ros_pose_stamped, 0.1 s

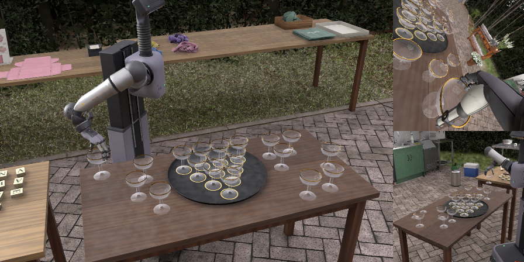R 119 -547 229, 0 0 -100, 99 -13 0, 80, tips 13 -10 103, 18 81 105, 3 85 105, -11 82 102. Base. Camera 1033 -1608 1055, -36 80 -48, 92 40 -3
pose: {position: {x: 0.1191, y: -0.5474, z: 0.2286}, orientation: {x: 0.751, y: 0.661, z: -0.001, w: 0.000}}
gripper: {position: 0.0804}
thumb: {thumb_x: 0.0125, thumb_y: -0.0102, thumb_z: 0.1033}
index: {index_x: 0.0178, index_y: 0.0811, index_z: 0.1052}
middle: {middle_x: 0.0032, middle_y: 0.0846, middle_z: 0.1054}
ring: {ring_x: -0.0110, ring_y: 0.0821, ring_z: 0.1022}
base: {forward: 0.0000, left: 0.0000, turn_left: 0.000}

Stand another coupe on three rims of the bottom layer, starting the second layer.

pose: {position: {x: 0.1607, y: -0.5138, z: 0.2418}, orientation: {x: 0.727, y: 0.687, z: -0.001, w: 0.000}}
gripper: {position: 0.0658}
thumb: {thumb_x: 0.0119, thumb_y: 0.0237, thumb_z: 0.1063}
index: {index_x: 0.0168, index_y: 0.0652, index_z: 0.1064}
middle: {middle_x: 0.0035, middle_y: 0.0736, middle_z: 0.1054}
ring: {ring_x: -0.0100, ring_y: 0.0767, ring_z: 0.1027}
